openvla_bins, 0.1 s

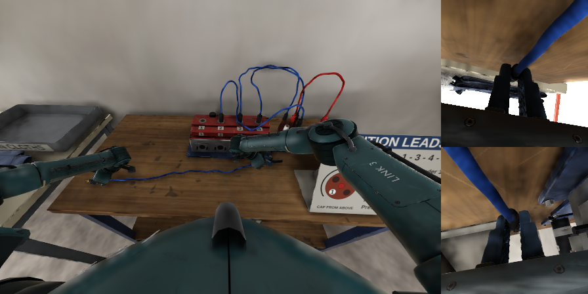R 225 68 676, 76 36 54, -12 -74 66, 13. L -533 139 624, -77 50 40, 12 73 -68, 11. Base. Head 2 47. Camera 573, 0 -69 -73

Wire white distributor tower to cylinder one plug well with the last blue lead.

127 115 115 132 128 129 1 129 122 122 133 128 127 0 128 128 128 128 128
